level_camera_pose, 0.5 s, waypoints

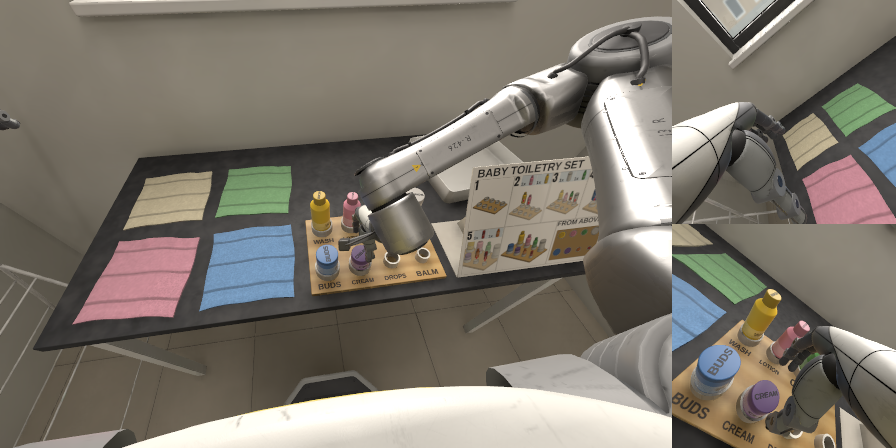R 67 501 332, -1 100 0, -14 0 99, 70, tips 12 8 134, 26 94 136, 6 94 136, -11 43 71. L -511 205 301, 0 100 0, 14 0 -99, 104, tips 9 10 133, 25 -112 135, 7 -113 135, -11 -113 131. Base. Head -8 52. Camera 632, 0 79 61, 100 0 0
R517625333499600500486500599070t500500500i500500500m500500500r500500500 L372551325500600500514500401104t500500500i500500500m500500500r500500500 B500500500 E500500

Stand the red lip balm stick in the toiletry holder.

R522609346500600500492500600067t500502500i500499500m500499500
